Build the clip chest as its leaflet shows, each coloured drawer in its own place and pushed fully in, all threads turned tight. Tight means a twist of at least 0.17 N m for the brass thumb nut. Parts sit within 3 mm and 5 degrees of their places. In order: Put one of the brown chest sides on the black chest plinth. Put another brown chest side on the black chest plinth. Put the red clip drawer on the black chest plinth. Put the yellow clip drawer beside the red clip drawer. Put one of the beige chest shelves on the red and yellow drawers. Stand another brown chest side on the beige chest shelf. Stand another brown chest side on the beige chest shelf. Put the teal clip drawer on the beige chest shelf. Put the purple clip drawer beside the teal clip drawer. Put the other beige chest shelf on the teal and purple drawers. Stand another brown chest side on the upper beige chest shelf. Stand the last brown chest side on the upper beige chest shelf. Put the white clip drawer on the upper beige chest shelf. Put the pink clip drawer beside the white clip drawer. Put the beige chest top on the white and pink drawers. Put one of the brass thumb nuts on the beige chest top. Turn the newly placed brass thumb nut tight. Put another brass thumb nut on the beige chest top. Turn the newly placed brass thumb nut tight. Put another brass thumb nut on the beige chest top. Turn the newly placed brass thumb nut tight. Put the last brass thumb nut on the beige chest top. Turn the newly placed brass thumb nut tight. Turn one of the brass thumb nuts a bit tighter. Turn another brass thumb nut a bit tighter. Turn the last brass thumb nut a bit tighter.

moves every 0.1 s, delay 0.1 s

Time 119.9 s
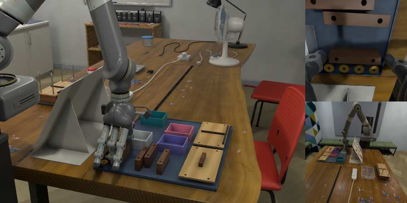C520 R478640509500600500469500405111t500432676i530621660m500566678r470625657e440484536

Rm500496500
Rt500502500m500496500
Rt500503500m500496500
Rt500503500m500496500
Rt500503500m500496500
Rt500504500m500496500
Rm500495500
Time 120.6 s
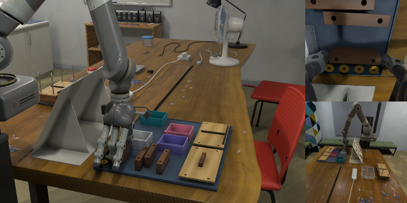C520 R478640509500600500469500405098t500437676i530621661m500558678r470625657e440484536

Rt500499500m500499500
Rt500504500i500503498m500492500r500498502
Rt500509500i500499501m500485499r500494505
R500499500t500513500i500494504m500481499r500493506
R500493500i500492506r500492506
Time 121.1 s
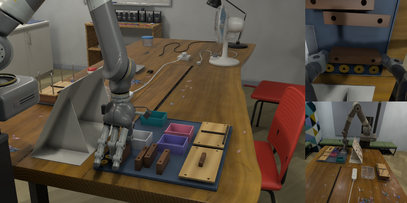C520 R478640509500600500469500405095t500437676i530621660m500556678r470621660e440484536

R500484500t500515500i500492506m500480499r500492506
R500470500i500492505r500492506
R500457501i500492505r500492505
R499450505500499500500i500492505m500480498r500492505
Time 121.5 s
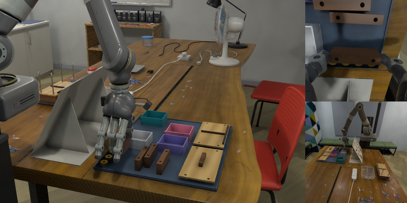C520 R478628509501600500469500405094t500438676i530609669m500556678r470611668e430477537

R498450511500498501500i500492505r500492505
R497455523499496501500i500492505r500492505
R496460534499494501500i500492504r500492505
R494463540500493501500
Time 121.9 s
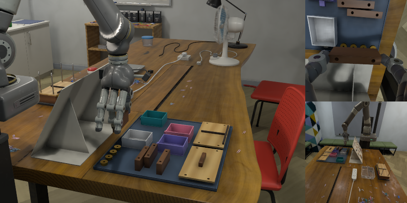C520 R476608518501600500475500403094t500438676i530600674m500556678r470602673e410467536

R494465542500493501500
R494466542500492501500i500496501r500499500
R493465542500492501500
R492465542500492500500
